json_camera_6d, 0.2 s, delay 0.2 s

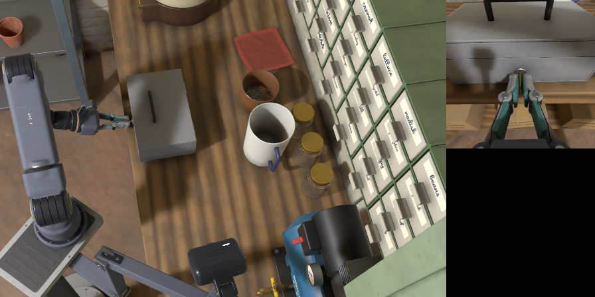R -298 -79 1651, 89 1 46, 21 88 -42, 7. Camera 2393, 9 -42 -90
{"arm": {"position": [-0.298, -0.079, 1.651], "rotation": [0.410, -0.474, -0.779, 0.215, 0.880, -0.423], "gripper": 0.007}}

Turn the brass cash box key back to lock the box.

{"arm": {"position": [-0.298, -0.080, 1.651], "rotation": [0.405, -0.483, -0.777, 0.222, 0.876, -0.429], "gripper": 0.025}}
